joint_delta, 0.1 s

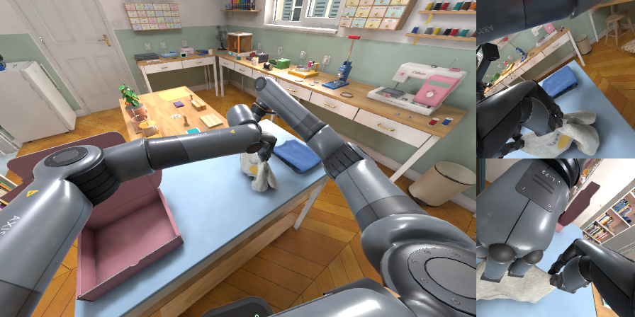R joints 60 42 -32 69 96 -96 -66, 641 -185 164, 0 -1 -100, -16 99 -1, 0, tips 13 39 123, 24 51 125, 6 45 63, -14 43 56. L joints 86 19 -76 86 71 -51 29, 541 -233 166, -1 -3 -100, -48 88 -2, 0, tips 15 -37 124, 24 -50 125, 6 -50 123, -13 -48 121. Torso joints 579. Base. Head -14 43. Camera 131 -21 579, 71 -18 -68, -25 -97 0

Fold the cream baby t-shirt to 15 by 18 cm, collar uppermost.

R489494490528488513516500t506521492i498479490m500500500r500500500 L481536486549469523523500t505473489i499517492m500506497r500499500 T499 B500500500 E501500
